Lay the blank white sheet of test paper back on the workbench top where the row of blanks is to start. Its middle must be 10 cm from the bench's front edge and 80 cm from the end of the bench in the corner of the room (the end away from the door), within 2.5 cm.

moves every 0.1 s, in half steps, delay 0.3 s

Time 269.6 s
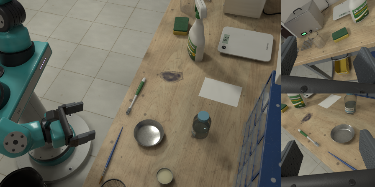C555 R450673352587525542542505410094 L455661512597514480475564428094

hold
R512502509498504501500
R530506522497510502497
R551512539495514504500
R565516550492516503492
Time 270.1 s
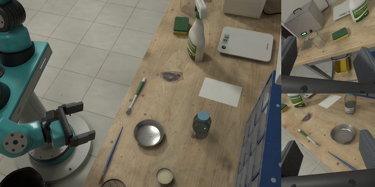C555 R451673353587526541541505409094 L455661512597514480475564428094

R577516559492518506500
R582518562492518509492
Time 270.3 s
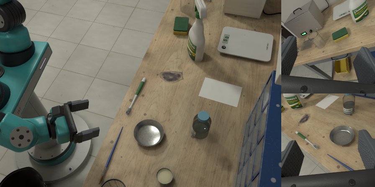C555 R456674357589528536536504407091 L455661512597514480476564428094

R586520567489516511500
R584520564490514513492
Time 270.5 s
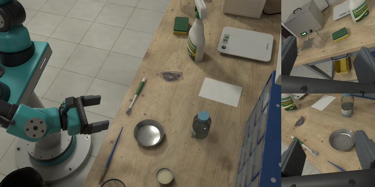C555 R465676363591531529530502405083 L455661512597514480476564428094

R586520564491514515500
R588522563491514515492
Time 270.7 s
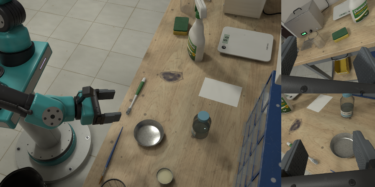C555 R474679370591536522524499403075 L455661512597514480476564428094

R588524560492514516500
R590526556492514516492
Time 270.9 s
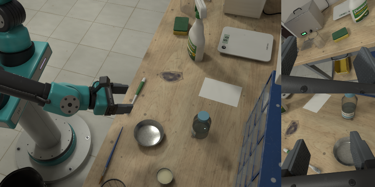C555 R484681377590541516519497402067 L455661512597514480476564428094

R592526555494512518500
R592526552495512517492
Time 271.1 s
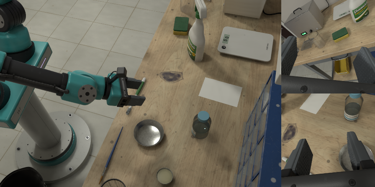C555 R494684384587547510514495401059 L455661512597514480476564428094

R594530551498512517500
R594530548498512517493
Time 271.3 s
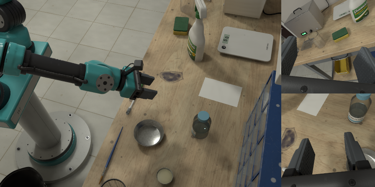C555 R503687391584553505510494401051 L455661513597514480476564428094

R595534542501512517500
R596536541504510515500
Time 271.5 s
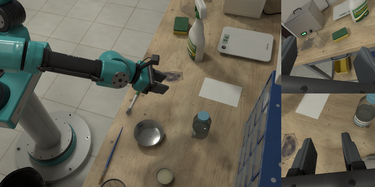C555 R513690397581559501506493400043 L455661513597514480476564428094

R594536535504510512500
R592536532506510508500
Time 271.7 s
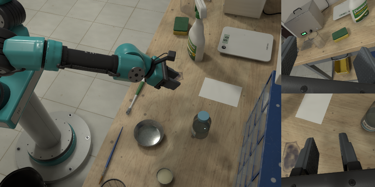C555 R524694402576565498502494400036 L455661513597514480476564428094

R575530524505508503500
R558524515506506501500
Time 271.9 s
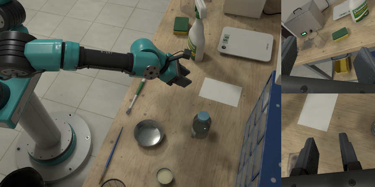C555 R534698406573569496499496400036 L455661512597514480476564428094

R536514510
hold
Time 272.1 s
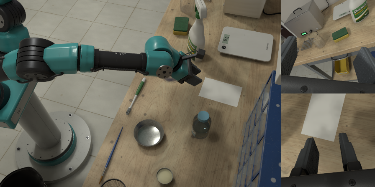C555 R542701409571571496496498400036 L455661512597514480476564428094

R503498498
R502500499500500500500
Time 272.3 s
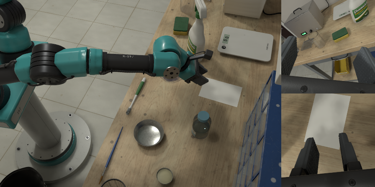C555 R547703410571571496495500400036 L455661512597514480475564428094

hold
hold
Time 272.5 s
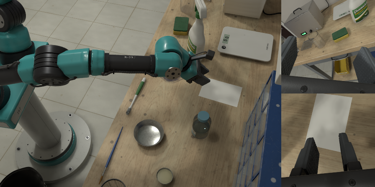C555 R547703410571570496495500400036 L455661512597514480475564428094

R508518501
R522544505
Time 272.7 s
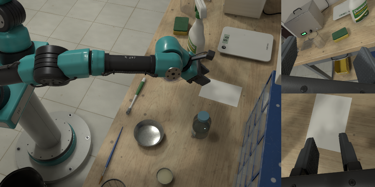C555 R547703410571571496495500400036 L455661513597514480475564428094

R529564508
R525566509
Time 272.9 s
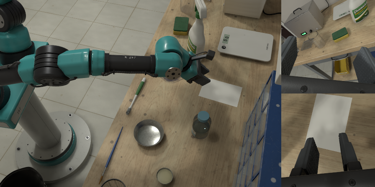C555 R548704410571570496495500400036 L455661513597514480475564428094

R517558505500500497500
R510544503
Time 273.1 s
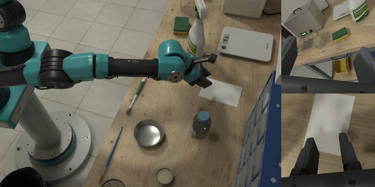C555 R551711411571571496495500400036 L455661513597514480475564428094

R503528500
R500518500
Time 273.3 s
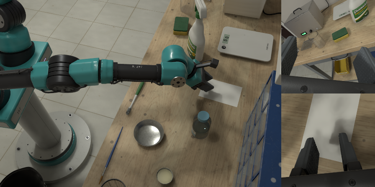C555 R553718412571570496495500400036 L455661512597514480475564428094

R499508498
R500510500
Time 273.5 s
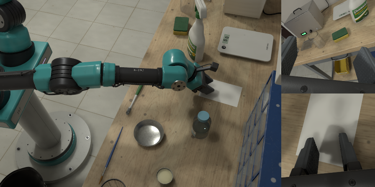C555 R553722412571570496495500400036 L455661512597514480475564428094

hold
hold
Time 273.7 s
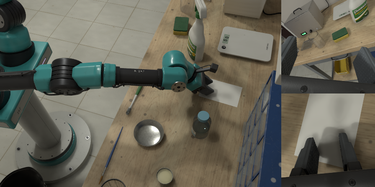C555 R553722412572570496495500400036 L455661513597514480475564428094

hold
R487510500500500503500
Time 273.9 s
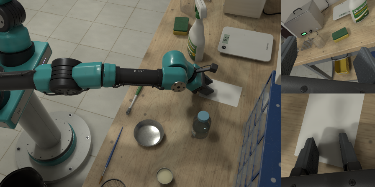C555 R553722412572570496495500400036 L455661513597514480475564428094

R473510501
R457510503499500506500
R442510507501498507500
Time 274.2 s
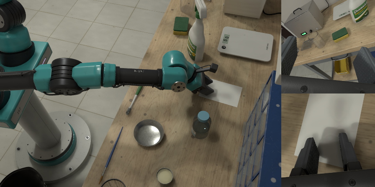C555 R553722412572570496495500400036 L455661513597514480475564428094

R427510514501498507500
R419510520500498510500
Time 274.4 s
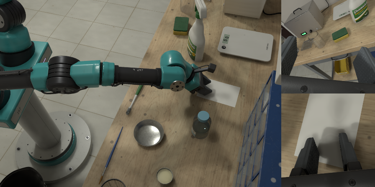C555 R550722412571570496495500400036 L455661513597514480475564428094

R420510528500498510500
R422510531500498510500
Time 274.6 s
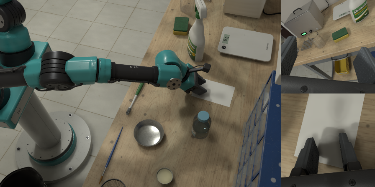C555 R543722413570571497495500400036 L455661512597514480475564428094

R424508540
R429508546501498507500
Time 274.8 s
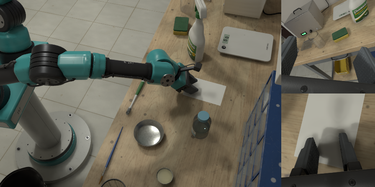C555 R535722416568573497496500400036 L455661512597514480475564428094

R433508553501496507500
R439508556499498508500
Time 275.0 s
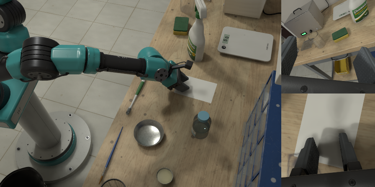C555 R526722419567574498496500400036 L455661512597514480475564428094

R444508565501498507500
R449508568499498506500
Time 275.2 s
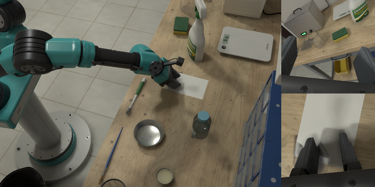C555 R519722424566575498497500400036 L455661512597514480475564428094

R456508573499498506500
R464508574
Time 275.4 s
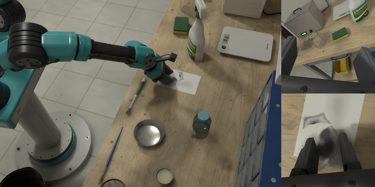C555 R513722431564577499498500400036 L455661513597514480475564428094

R469508568
R477508559
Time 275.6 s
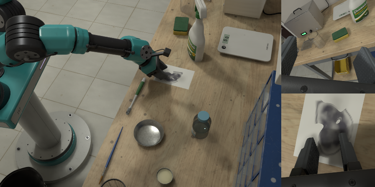C555 R508722438563578499499500400036 L455661513597514480475564428094

R485508545
R489508531
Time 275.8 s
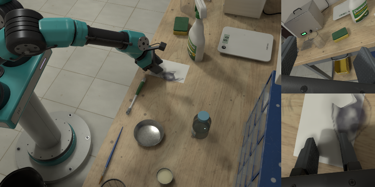C555 R504722446562578499499500400036 L455661513597514480475564428094

R494508515
R498508507
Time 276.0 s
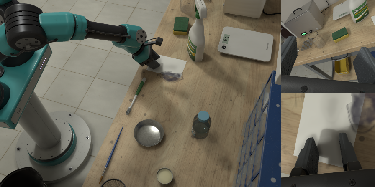C555 R502722451562578499499500400036 L455661512597514480475564428094

hold
hold
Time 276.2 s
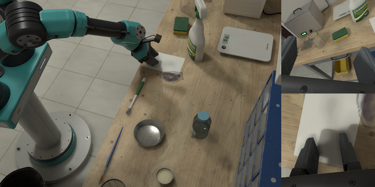C555 R501722454562578499499500400036 L455661512597514480475564428094

R498492501
R498472501500500500515
R492442499
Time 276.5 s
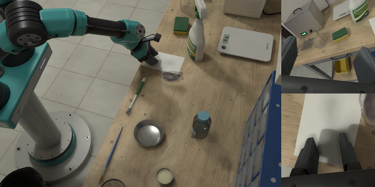C555 R501722454562578499499500400036 L455661513597514480475564428094

R481424495500500500538
R464416490
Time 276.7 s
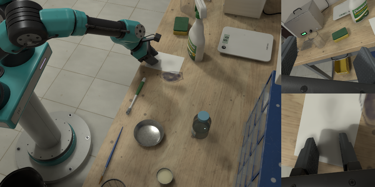C555 R501721454562579499499500400036 L455661513597514480475564428094

R447416488500500500539
R435414485
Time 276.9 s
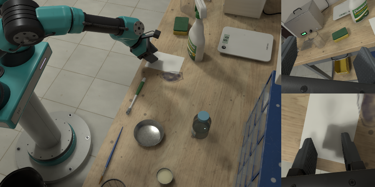C555 R499714454562578499499500400051 L455661513597514480475564428094

R434422484
R446438487
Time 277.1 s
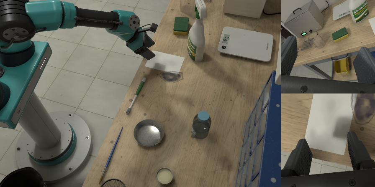C555 R495704453562578499499500400069 L455661512597514480475564428094

R461456490
R481478495
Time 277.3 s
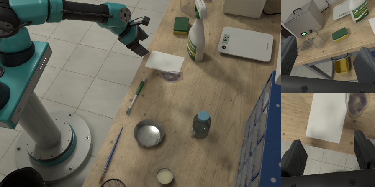C555 R487695451562578499499500400087 L455661512597514480475564428094

R494492499
hold
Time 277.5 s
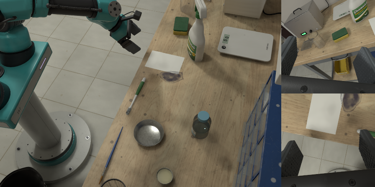C555 R482689450562578499499500400094 L455661513597514480475564428094

hold
hold
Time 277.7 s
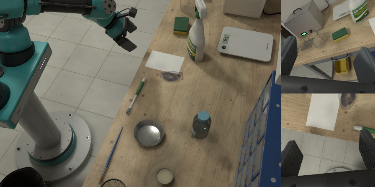C555 R480687449562578499499500400094 L455661513597514480475564428094

hold
hold
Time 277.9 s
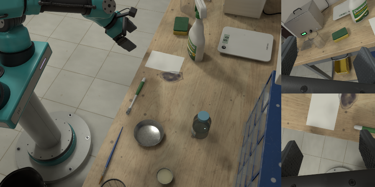C555 R480687449562578499499500400094 L455661512597514480475564428094

hold
hold
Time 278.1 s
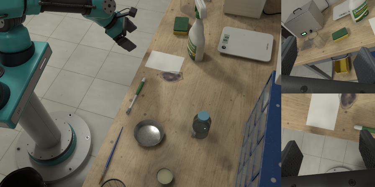C555 R480687449562578499499500400094 L455661512597514480475564428094

hold
hold
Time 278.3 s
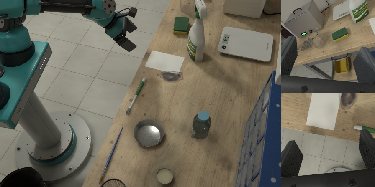C555 R480687449562578499499500400094 L455661512597514480475564428094

hold
hold
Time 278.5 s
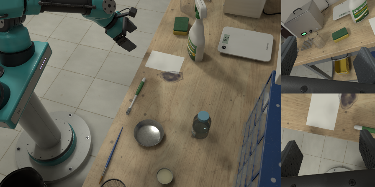C555 R480687449562578499499500400094 L455661512597514480475564428094

done
